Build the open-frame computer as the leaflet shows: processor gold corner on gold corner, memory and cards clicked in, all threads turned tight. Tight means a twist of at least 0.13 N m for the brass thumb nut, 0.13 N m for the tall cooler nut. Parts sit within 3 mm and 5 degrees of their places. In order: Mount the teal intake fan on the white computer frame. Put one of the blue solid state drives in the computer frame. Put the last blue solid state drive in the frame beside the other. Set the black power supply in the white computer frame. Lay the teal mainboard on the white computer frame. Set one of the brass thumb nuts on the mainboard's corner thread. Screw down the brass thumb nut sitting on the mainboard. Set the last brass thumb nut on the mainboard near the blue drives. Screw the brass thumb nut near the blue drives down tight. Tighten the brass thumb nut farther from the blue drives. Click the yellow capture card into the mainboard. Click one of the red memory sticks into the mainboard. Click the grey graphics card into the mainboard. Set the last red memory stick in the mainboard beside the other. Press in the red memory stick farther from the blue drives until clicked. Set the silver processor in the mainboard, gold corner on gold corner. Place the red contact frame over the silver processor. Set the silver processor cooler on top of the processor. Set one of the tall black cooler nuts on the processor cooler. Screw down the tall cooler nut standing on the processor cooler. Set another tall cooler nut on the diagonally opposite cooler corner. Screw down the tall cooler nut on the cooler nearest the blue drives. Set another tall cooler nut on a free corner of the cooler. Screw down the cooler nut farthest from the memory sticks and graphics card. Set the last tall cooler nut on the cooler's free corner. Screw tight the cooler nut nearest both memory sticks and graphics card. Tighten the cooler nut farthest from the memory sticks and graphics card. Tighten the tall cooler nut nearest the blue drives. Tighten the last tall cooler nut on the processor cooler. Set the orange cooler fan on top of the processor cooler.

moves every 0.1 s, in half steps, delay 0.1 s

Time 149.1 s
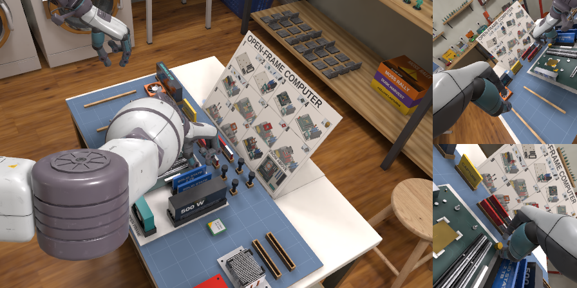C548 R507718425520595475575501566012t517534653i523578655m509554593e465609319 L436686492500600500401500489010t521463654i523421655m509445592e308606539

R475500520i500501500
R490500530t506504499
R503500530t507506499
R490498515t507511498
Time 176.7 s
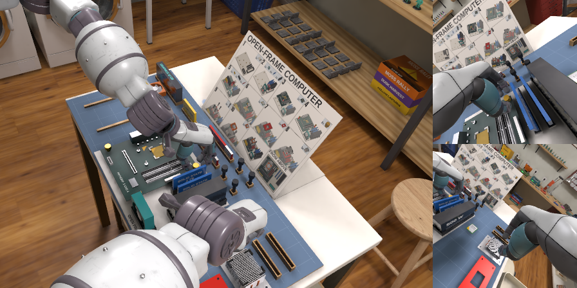C548 R525686346500600499573501568010t521536654i524579655m509554593e435601244 L500718424500600499421499439024t521464653i534420655m509420654e402627483

L499502496502452501500e525514451
L499500498502472499500
L500500500502488499500
L498502501
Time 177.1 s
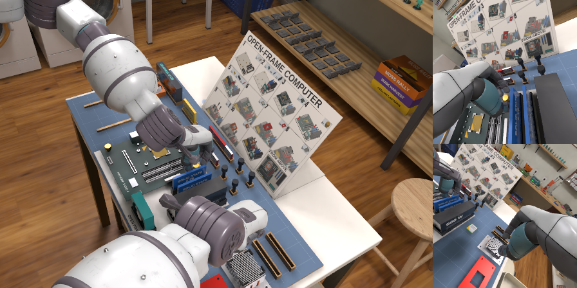C548 R525686346500600499573501568010t521536654i524579655m509554593e435601244 L500718423500600499443499418024t521464653i534420655m509420654e405630477

hold
hold
L500504500502500501500t500497500i500504500m500503500
L501506502t500495500i500505500m500504500
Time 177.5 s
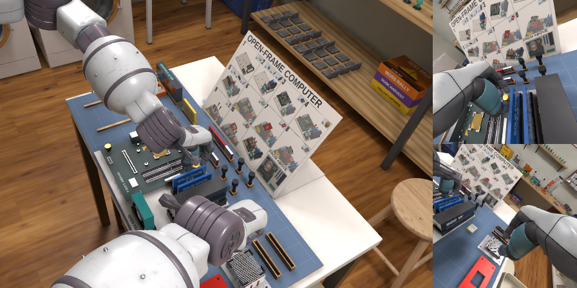C548 R525686346500600499573501568010t521536654i524579654m509554593e435601244 L500718423500600500444500417024t521464653i534420655m509420654e405630477

L500506500i500505500m500505500
Lt500496500i500505500m500505500
Lt500496500i500505500m500505500
L500500500t500496500i500501500m500505500
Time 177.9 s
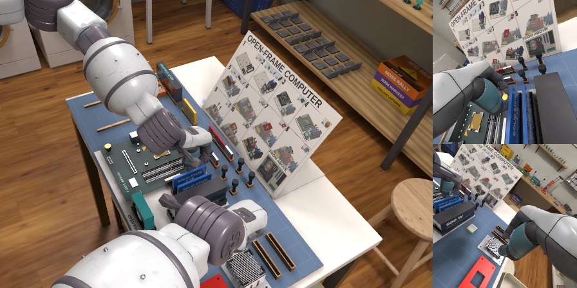C548 R525686346500600499573501568010t521536654i524579654m509554593e435601244 L500719423499600501444500417012t522458653i534426655m509426654e406630476

Lt500496500m500505500
Lt500499500i499502499m500501500
Lt501491497i499508498m500504498
Lt502483494i498512497m499507496
Lt502482493i498512496m499508495
L500500500500502500500t502481493m499508496
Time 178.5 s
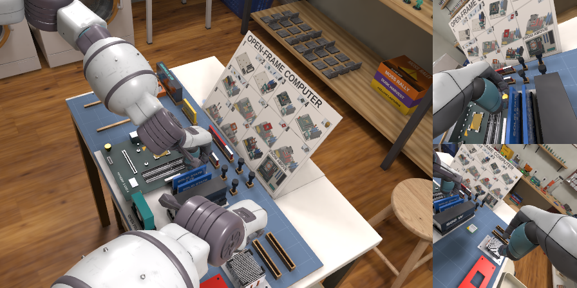C548 R525686346500600499573501568010t521536654i524579655m509554593e435601244 L500719423499600501444500417007t522456653i534428655m509430654e406630476

L500502500500516500500i498512496
L500502500500530500500
L501502502498536501500t502479493i497513496m500507497e484486532
L501502502498536501500t502477492i496514495m500508497
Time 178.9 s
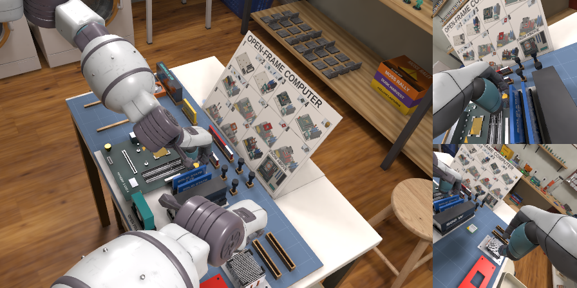C548 R524686346500600499573501568010t521536654i524579654m509554593e435601244 L500719423499600501430500429005t522455652i535428655m508431653e403629481

L501502502498534501500t502475490i496515494m500509496
L501502502498534501500t501475490
L500502500500532500500m499507497e486488525
L500502500500532500500
